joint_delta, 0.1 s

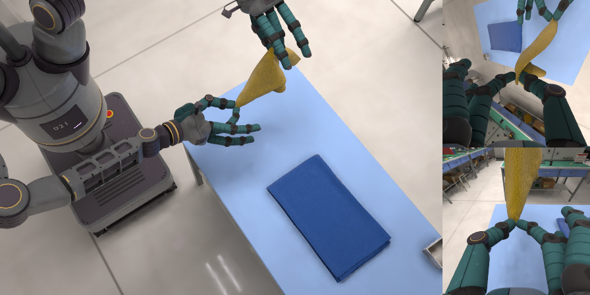R joints 5 92 46 102 -22 -9 16, 479 542 1003, -1 94 -35, 100 1 1, 0, tips 0 -16 232, 37 124 232, 0 12 234, -37 124 232. L joints 30 3 -32 112 -140 -37 86, 477 714 1240, 58 1 -81, -81 0 -58, 1, tips 0 18 232, 37 -124 232, 0 -11 236, -37 -124 232. Torso joints 213. Camera 1093 176 2396, -34 17 -93, 54 84 -5

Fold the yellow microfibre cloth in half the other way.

R551588542468437519467500t500510496i500501500m500485494r500501500 L494485505513498503503499t500482492i500499500m500528486r500499500
